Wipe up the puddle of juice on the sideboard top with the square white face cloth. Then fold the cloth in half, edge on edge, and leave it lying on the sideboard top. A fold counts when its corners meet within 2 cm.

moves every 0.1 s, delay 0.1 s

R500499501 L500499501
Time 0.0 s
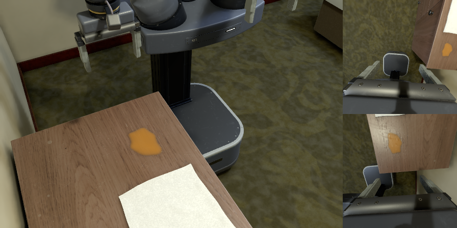C547 R467621403500600500410500456110e454525471 L558601421500600500410500456110e581529495

R503502497
R507506490
R513513478 L501500502
R519520467500499500500
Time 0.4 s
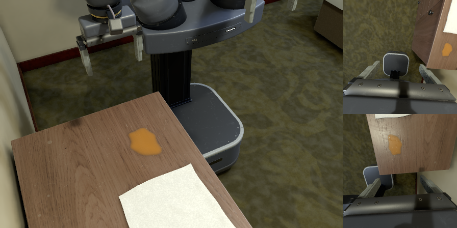C547 R469623399500600500410500456110e455526465 L558601421500600500410500456110e580529495

R523525459
R526528455499499500500
R527529452
R527529452499499500500
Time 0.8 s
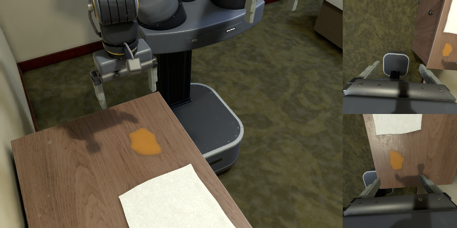C547 R479635380500600501411500455110e460535444 L558601421500600500410500456110e581529495

R527529452
R527530451
R526528454499499500500
R524525458
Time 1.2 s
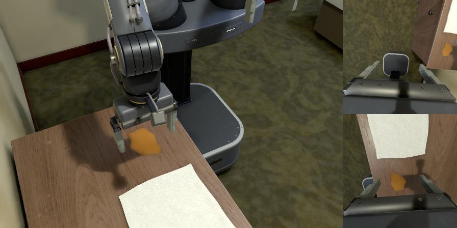C547 R490647360500600501411500454110e469550425 L558601421500600500410500456110e581529495

R520521465
R514515475
R507507487
R503501496
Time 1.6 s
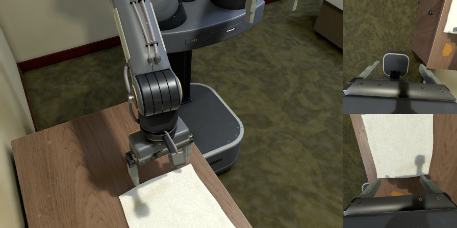C547 R495654349500600501411500453110e474560417 L558601421500600500410500456110e581529495

R501499500
hold
hold
hold
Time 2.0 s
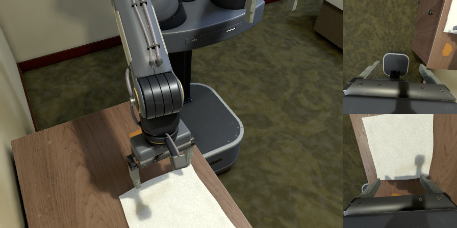C547 R496654348500600500412500453110e475561416 L558601421500600500410500456110e581529495

hold
R500498502
hold
R500498502
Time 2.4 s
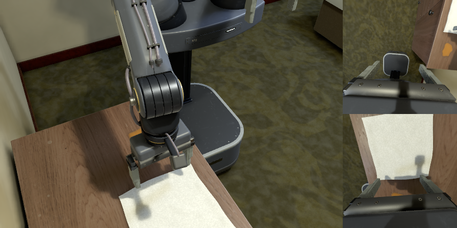C547 R496654348500600500411500453110e475561416 L558601421500600500410500456110e581529495

hold
hold
R500506500
R499514498
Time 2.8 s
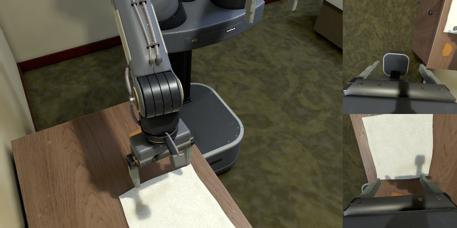C547 R496655348500600500411500453110e475562416 L558601421500600500410500456110e581529495

R498519497
R498519497
R499516498
R500512500
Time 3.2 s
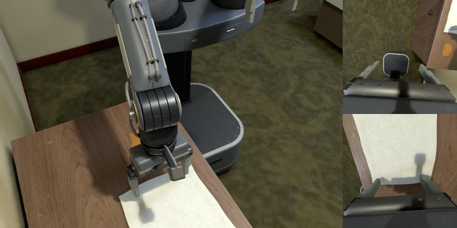C547 R495663347500600500412500453110e475567413 L558601421500600500410500456110e581529495

R500509500
R500508501
R500505501
hold
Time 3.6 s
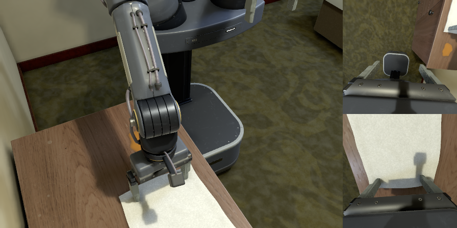C547 R495665347500600500412500453110e475568413 L558601421500600500410500456110e581529495

hold
R497502508
R493502515
R489502523 L500499501
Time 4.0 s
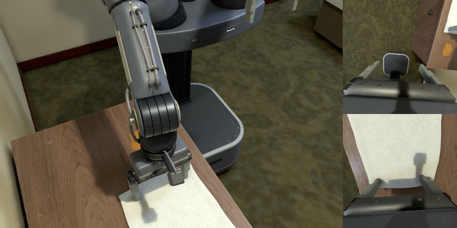C547 R494665349500600499412500453110e474566414 L559601421500600500410500456110e581529495

R487501527
R487502529
R487502529
R487501529
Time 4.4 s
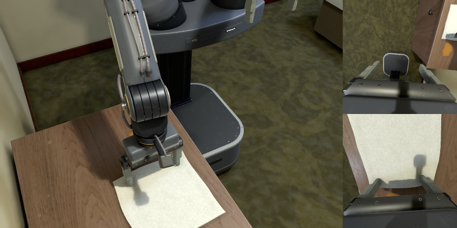C547 R490665357500600499411500454110e471560417 L558601421500600500410500456110e580529495

R487501529
R487502529
R486502528
R486502528
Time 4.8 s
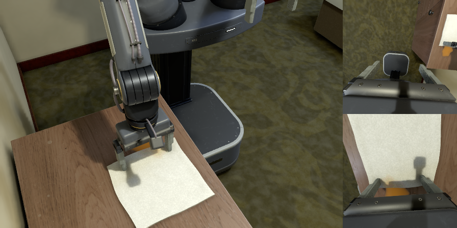C547 R485665368500600499411500453110e467553422 L558601421500600500410500456110e580529495

R486502529
R487501529
R487501529
R487502529
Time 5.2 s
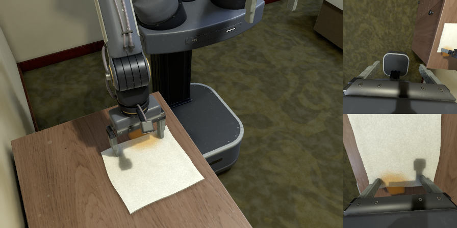C547 R480665378500600499411500454110e464548427 L558601421500600500410500456110e580529495

R487502530
R486501530
R486501529
R487502529
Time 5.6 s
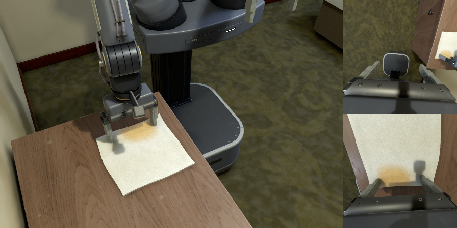C547 R475665389500600499411500454110e461544433 L558601421500600500410500456110e580529495

R488501528
R489501525
R491502519
R495502512
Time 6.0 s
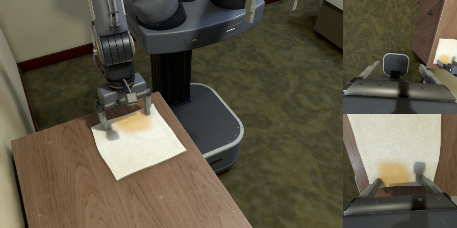C547 R471665398500600499411500454110e458540438 L558601421500600500410500456110e580529495

hold
hold
hold
R499493504e496498505
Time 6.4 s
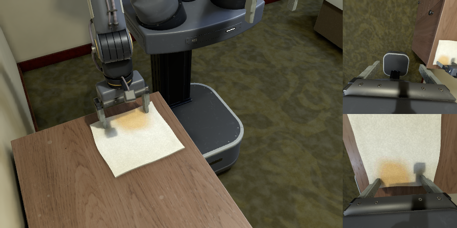C547 R470665400500600499411500454110e458539439 L558601421500600500410500456110e581529495

R500484503501501501494
R505477499500505500500
R511476495500512500482
R518483490500521500500
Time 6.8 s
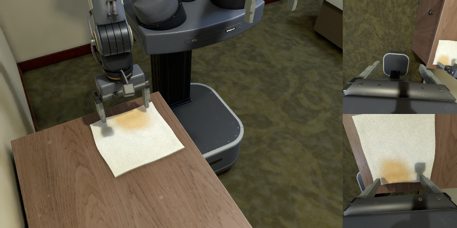C547 R471659400500600500409500458110e457537443 L558601421500600500410500456110e580529495

R523491487500529500469
R526496485500533500500
R526497485500533500483
R527498485500533500500
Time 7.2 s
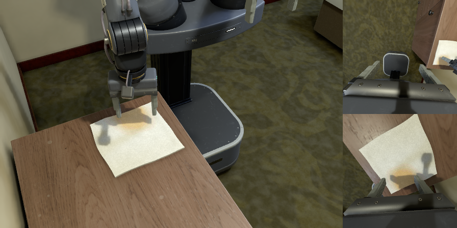C547 R481656393500600500400500504066e465536440 L558601421500600500410500456110e580529495

R526498485500534500487
R527497484500534500500
R527497485499534500488
R527497485499533500500
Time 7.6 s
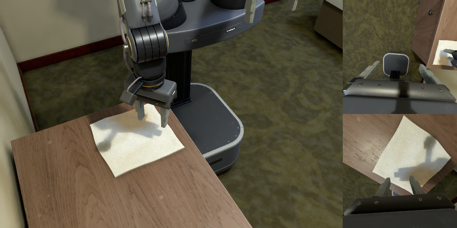C547 R492655386500600500413500549040e474538436 L558601421500600500410500456110e580529495

R526497485500534500490
R524498486500531500500
R521498488499527500496
R516498491499520500500
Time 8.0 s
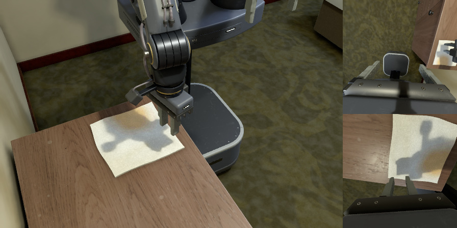C547 R502654380500600500442500582026e484541433 L558601421500600500410500456110e580529495

R511498494500514500500
R505499498500507500500
hold
hold
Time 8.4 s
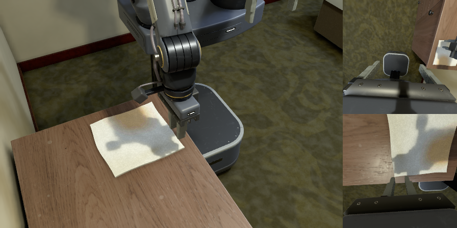C547 R504654378500600500453500588026e487542432 L558601421500600500410500456110e580529495

hold
R501509500
R501518499
R501522498
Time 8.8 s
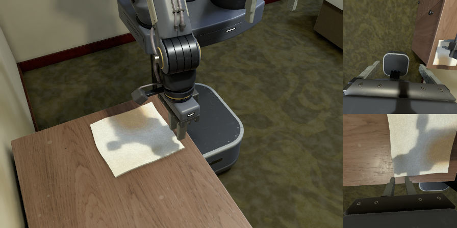C547 R505658378500600500453500588026e488543431 L558601421500600500410500456110e580529495

R501519498
R501516500
R500513501500500500474
R500507501
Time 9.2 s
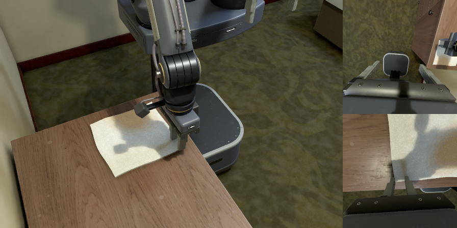C547 R505665377500600500453500588026e490548427 L558601421500600500410500456110e580529495

R500503501
hold
R500502501
hold
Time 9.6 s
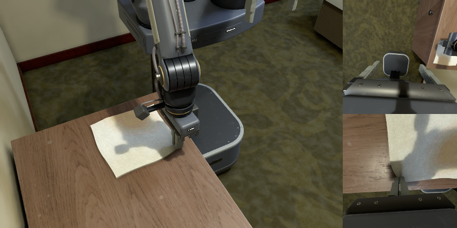C547 R505665377500600500453500588003e490548426 L558601421500600500410500456110e580529495

R500503501
R500502501
hold
R500501501
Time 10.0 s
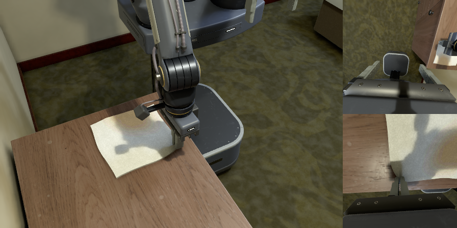C547 R505665377500600500453500588003e490548426 L559601421500600500410500456110e580529495

R500499502
R499492503
R498483506
R495474513
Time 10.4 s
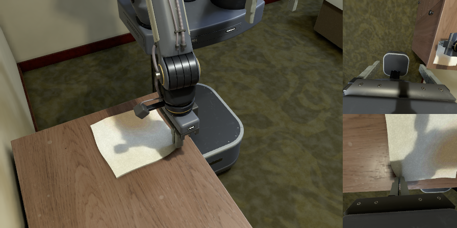C547 R504662378500600500453500588003e489546428 L559601421500600500410500456110e580529495

R491469520
R487472528e480475525
R484479533e479478525
R485486530e484483521
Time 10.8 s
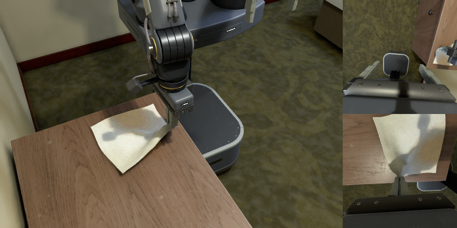C547 R500652388500600500453500588003e482536438 L558601421500600500410500456110e581529495

R490491522500500500500
R495496511
hold
hold
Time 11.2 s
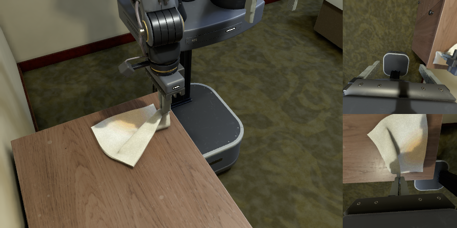C547 R497650393500600500453500588003e479533443 L558601421500600500410500456110e581529495

hold
hold
hold
R496502508
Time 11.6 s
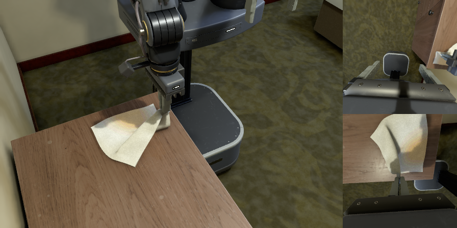C547 R497650393500600500453500588003e479533443 L558601421500600500410500456110e580529495

R492506515
R488510521
R487513522
R490516519
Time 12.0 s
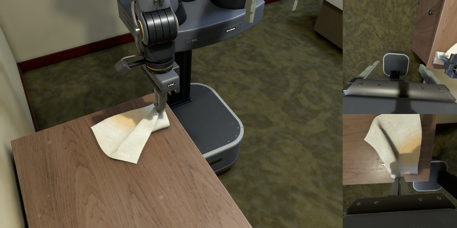C547 R494653399500600500453500588003e478532444 L558601421500600500410500456110e581529495

R493518514
R495517509
R496515507500500500522
R498509505
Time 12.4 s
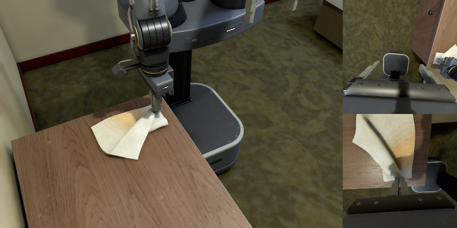C547 R491660404500600500453500588003e478533442 L558601421500600500410500456110e580529495

hold
R501499501
hold
hold
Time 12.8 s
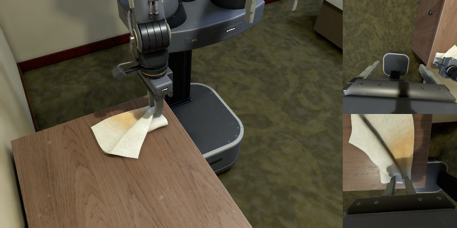C547 R490662405500600500453500588025e479534441 L558601421500600500410500456110e580529495

R500498501
R500490501
R499481500500499500500
R497475493500495500500
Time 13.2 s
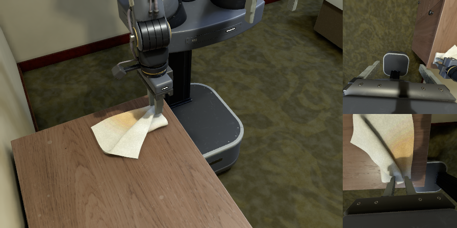C547 R490658405500600500453500588025e477533443 L558601421500600500410500456110e580529495

R493476484500488500500
R487485470500478500500
R482495460500470500500
R480502454500466500500
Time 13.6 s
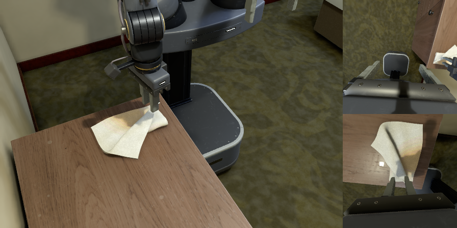C547 R485652393500600500430500571025e472534442 L558601421500600500410500456110e581529495

R480503454500466500500
R481502457500468500500
R483502461499471500500
R488501471499477500500
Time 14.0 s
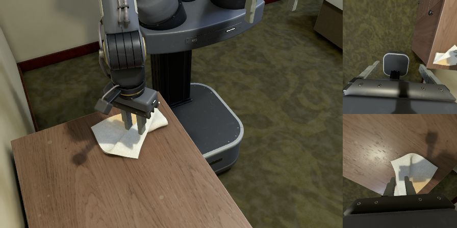C547 R477654375500600500406500534025e467542433 L558601421500600500410500456110e581529495

R492501481499485500500
R497500491499492500500
R499499498
hold
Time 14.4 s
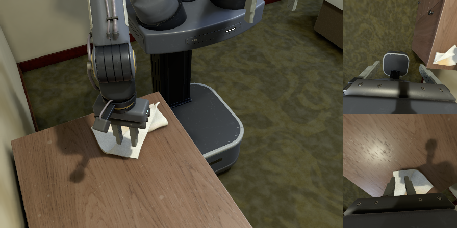C547 R475654370500600500402500520025e466545430 L558601421500600500410500456110e581529495

hold
R502508501500498501500
R504517500500495500500
R504521500500495500500
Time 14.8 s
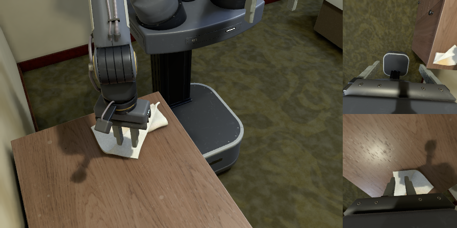C547 R476658370500600500401500517025e466547428 L558601421500600500410500456110e581529495

R503519500500496500500
R502516501
R501512501500499500475
R501507501
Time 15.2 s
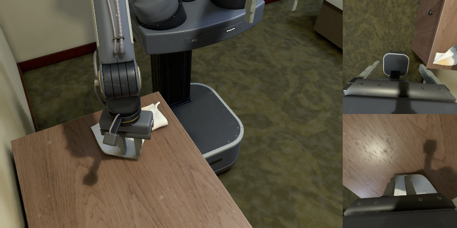C547 R476665370500600500401500513025e467551424 L558601421500600500410500456110e581529495

R501503501
hold
R500502502
hold
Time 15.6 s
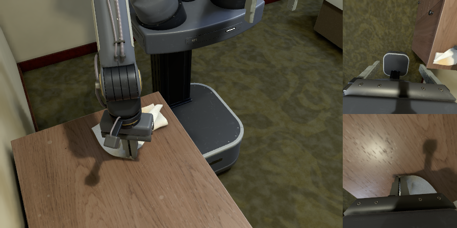C547 R476665369500600500401500513003e467551424 L558601421500600500410500456110e580529495

hold
hold
hold
R501501502
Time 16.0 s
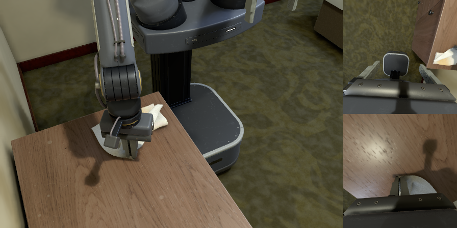C547 R476665369500600500401500513003e467551424 L558601421500600500410500456110e580529495

R500499502500501500500
R499493503500502500500
R498486504500504500500
R494476506500507500500
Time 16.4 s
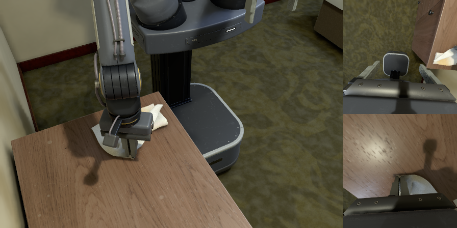C547 R476664370500600500401500515003e467550425 L558601421500600500410500456110e580529495

R490472509500510500500
R486475512500517500500
R484481513500524500500
R483486515500527500500
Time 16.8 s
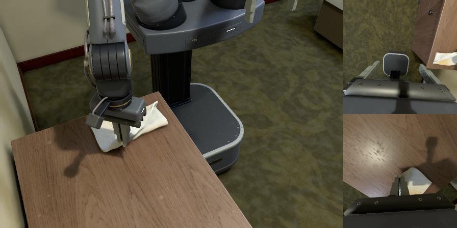C547 R472654373500600500406500533003e466544431 L558601421500600500410500456110e581529495

R482488515500526500500
R485491513500521500500
R489494509500514500500
R495496504500507500500
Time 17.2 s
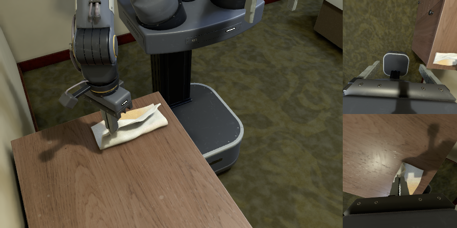C547 R465650379500600500422500563003e464539437 L558601421500600500410500456110e581529495

R498498502
hold
hold
hold
